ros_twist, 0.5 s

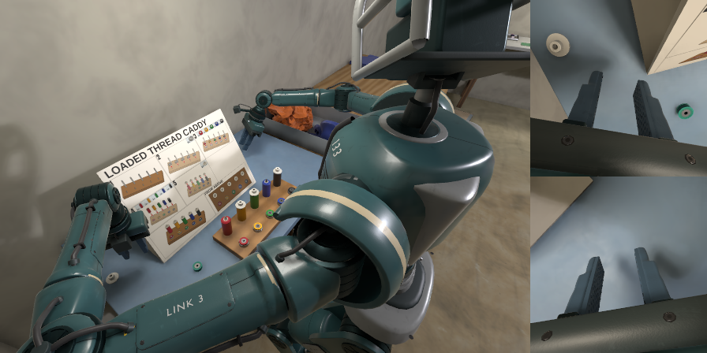R 596 -220 60, 24 39 -89, 85 -52 0, 34. L 481 344 91, 7 -4 -100, -49 -87 0, 34. Base. Camera 13 424 656, 44 -60 -67, -81 -59 0

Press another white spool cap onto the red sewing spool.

right_twist: {linear: {x: 0.000, y: 0.000, z: 0.000}, angular: {x: 0.00, y: 0.00, z: 0.00}}
right_gripper: {position: 0.034}
left_twist: {linear: {x: 0.141, y: 0.109, z: -0.087}, angular: {x: 0.06, y: 0.13, z: -0.06}}
left_gripper: {position: 0.034}
cmd_vel: {linear: {x: 0.000, y: 0.000}, angular: {z: 0.000}}
